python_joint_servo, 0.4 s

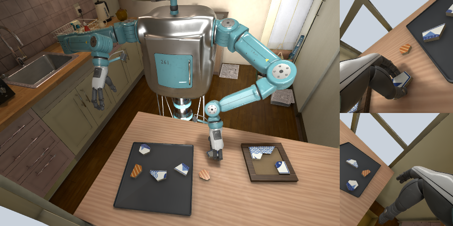R joints 94 59 -77 134 64 -89 73, 421 -211 293, 0 0 -100, 100 0 0, 96, tips 15 -12 123, 21 106 124, 4 106 125. L joints 75 51 -115 118 -160 75 -64, 419 261 18, 2 1 -100, -91 -41 -2, 36, tips 15 -18 124, 21 -68 125, 4 -71 125. Torso joints 408. Base. Camera 884 254 765, -65 -26 -71, -28 95 -10
right.servo_j([1.647, 1.027, -1.349, 2.331, 1.119, -1.554, 1.271])
right.gripper.move(0.096)
right.move_thumb(0.015, -0.012, 0.123)
right.move_index(0.021, 0.106, 0.124)
right.move_middle(0.004, 0.106, 0.125)
left.servo_j([1.315, 0.895, -2.007, 2.057, -2.792, 1.314, -1.120])
left.gripper.move(0.036)
left.move_thumb(0.015, -0.018, 0.124)
left.move_index(0.021, -0.068, 0.125)
left.move_middle(0.004, -0.071, 0.125)
torso.move(0.408)
base.move(0.000, 0.000, 0.000)

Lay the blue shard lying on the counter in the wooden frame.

left.servo_j([1.341, 0.914, -1.988, 2.093, -2.750, 1.355, -1.121])
left.gripper.move(0.021)
left.move_thumb(0.015, -0.025, 0.123)
left.move_index(0.020, -0.065, 0.125)
left.move_middle(0.004, -0.067, 0.124)
